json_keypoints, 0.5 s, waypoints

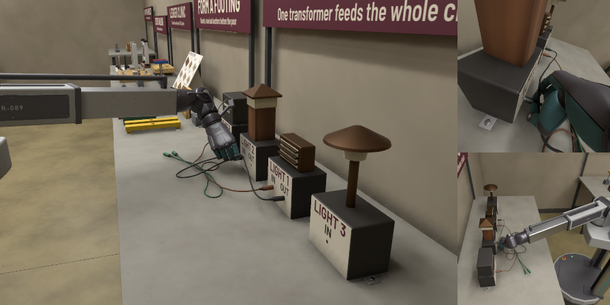R 737 395 880, 36 12 -93, 33 -95 1, 0, tips 15 37 105, 20 56 103, 7 32 70, -8 28 64, -17 31 56. Base. Camera 827 -756 1309, -10 94 -33, 100 9 -2
{"arm": {"points": [693.3, 381.6, 991.3, 733.3, 404.9, 880.1, 739.9, 386.0, 880.3], "thumb": [15.1, 37.3, 104.6], "index": [19.6, 56.1, 102.7], "middle": [6.9, 32.4, 70.3], "ring": [-7.7, 28.3, 64.0], "little": [-17.1, 31.1, 56.3]}, "base": [0.0, 0.0, 0.000]}

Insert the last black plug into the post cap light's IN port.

{"arm": {"points": [703.7, 387.7, 990.5, 743.5, 411.1, 879.2, 750.0, 392.2, 879.4], "thumb": [20.3, 60.9, 86.7], "index": [23.7, 36.1, 86.7], "middle": [6.9, 32.5, 70.5], "ring": [-8.0, 28.4, 62.7], "little": [-15.9, 31.2, 56.5]}, "base": [0.1, -0.1, 0.000]}
